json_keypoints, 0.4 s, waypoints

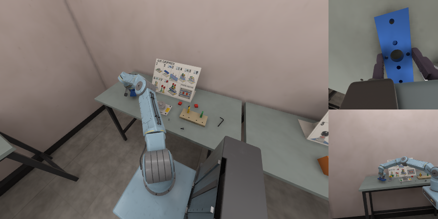R 645 -506 44, 22 -35 -91, -84 -54 0, 56. Camera -24 113 684, 31 -61 -73, -89 -45 0
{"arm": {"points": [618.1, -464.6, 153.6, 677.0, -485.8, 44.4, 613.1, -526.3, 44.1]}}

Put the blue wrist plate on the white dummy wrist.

{"arm": {"points": [538.3, -457.6, 218.5, 593.8, -468.3, 107.6, 546.2, -514.1, 107.9]}}
